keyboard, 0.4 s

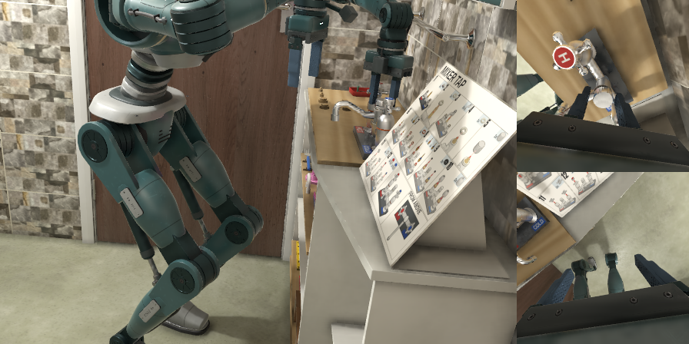R 110 236 1094, 0 100 0, -42 0 -91, 110. L 334 335 1311, 0 100 0, 68 0 -73, 44. Base. Camera 1204, 3 38 92, 100 -7 0

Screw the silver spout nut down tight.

L> q29 x21
